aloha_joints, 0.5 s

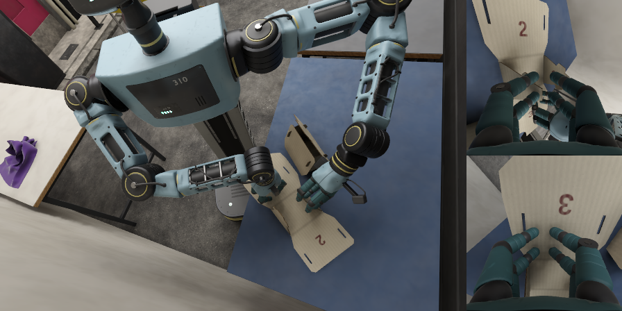R joints 61 -16 -89 77 61 -92 -27, 307 172 17, 0 0 -100, -48 88 0, 15, tips 18 -15 131, 19 16 131, -19 15 131, -19 -16 131. L joints 84 101 -105 126 115 -42 123, 383 274 102, 31 -60 -74, 33 -66 68, 15, tips 19 16 131, 19 -16 131, -19 -15 131, -19 15 131. Torso joints 757. Base. Camera 550 222 768, -46 -18 -87, 10 96 -25
[1.465, 1.758, -1.830, 2.197, 2.006, -0.737, 2.144, 0.14, 0.019, 0.016, 0.131, 0.019, -0.016, 0.131, -0.019, -0.015, 0.131, -0.019, 0.015, 0.131, 1.061, -0.276, -1.559, 1.343, 1.058, -1.603, -0.468, 0.13, 0.018, -0.015, 0.131, 0.019, 0.016, 0.131, -0.019, 0.015, 0.131, -0.019, -0.016, 0.131, 0.757, 0.000, 0.000, 0.000]

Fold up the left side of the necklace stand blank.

[1.395, 1.488, -1.829, 2.162, 1.578, -0.753, 2.605, 0.14, 0.019, 0.016, 0.131, 0.019, -0.016, 0.131, -0.019, -0.015, 0.131, -0.019, 0.016, 0.131, 1.050, -0.273, -1.566, 1.333, 1.053, -1.585, -0.474, 0.14, 0.018, -0.016, 0.131, 0.019, 0.015, 0.131, -0.019, 0.015, 0.131, -0.019, -0.017, 0.132, 0.756, 0.000, 0.000, 0.000]
